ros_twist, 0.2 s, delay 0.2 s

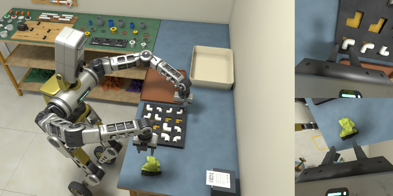R 533 -110 184, 0 0 -100, 97 26 0, 55. L 563 343 52, 0 0 -100, -97 -26 0, 32. Base. Camera 855 -704 1292, -31 61 -73, 90 44 -2

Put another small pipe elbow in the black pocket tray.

right_twist: {linear: {x: 0.000, y: 0.000, z: 0.000}, angular: {x: 0.00, y: 0.00, z: 0.00}}
right_gripper: {position: 0.055}
left_twist: {linear: {x: -0.124, y: 0.198, z: 0.024}, angular: {x: 0.00, y: -0.01, z: -0.06}}
left_gripper: {position: 0.032}
cmd_vel: {linear: {x: 0.000, y: 0.000}, angular: {z: 0.00}}
